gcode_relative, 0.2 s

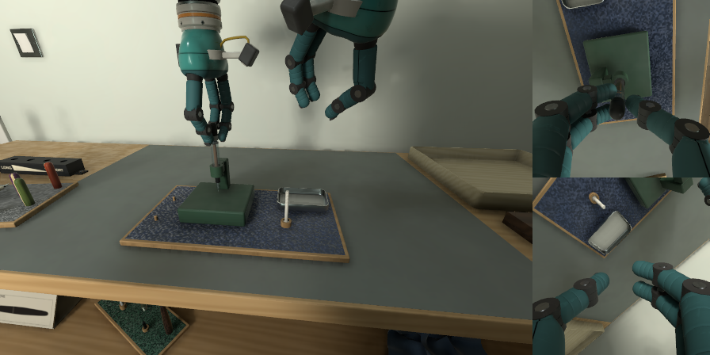R 531 -15 1020, 49 11 -87, 52 76 39, 22, tips 0 -21 146, 12 19 147, -12 19 147. L 565 157 961, 0 0 -100, -99 17 0, 9, tips 0 13 145, 12 -13 147, -12 -13 146. Base. Head 8 25. Camera 199 13 1056, 90 13 -42, 14 -99 0

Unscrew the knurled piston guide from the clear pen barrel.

T1 G91 G1 X0.0 Y0.0 Z0.0 A0.0 B0.0 C0.0 S22.5
T2 G91 G1 X0.3 Y-0.8 Z-0.1 A0.0 B0.0 C8.0 S1.9
T2 M100 (thumb) 0.0 -2.1 0.0
T2 M100 (index) 0.0 -3.1 -0.8
T2 M100 (middle) 0.0 1.9 0.0
